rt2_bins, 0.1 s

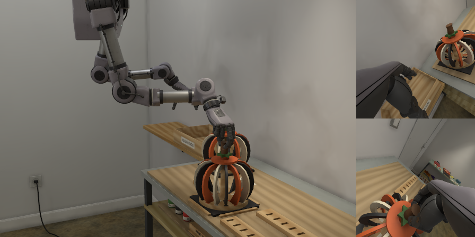R 494 -342 248, 0 0 -100, 53 -85 1, 21, tips 14 27 124, 22 64 126, 5 62 125, -12 43 56, -28 40 51. L 372 324 259, 0 0 -100, -100 0 0, 96, tips 15 12 123, 26 -105 124, 5 -106 125, -16 -106 122, -40 -102 103. Base. Camera 280 -1943 697, 2 98 -21, 100 -3 0

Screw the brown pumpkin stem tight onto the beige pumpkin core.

0 127 128 128 128 128 111 239 128 128 128 128 128 128 128 128 128 128 128 128 128 128 128 128 128 128 128 128 128 0 128 128 128 128 128 128 128 128 128 128 128 128 128 128 128 128 128 128
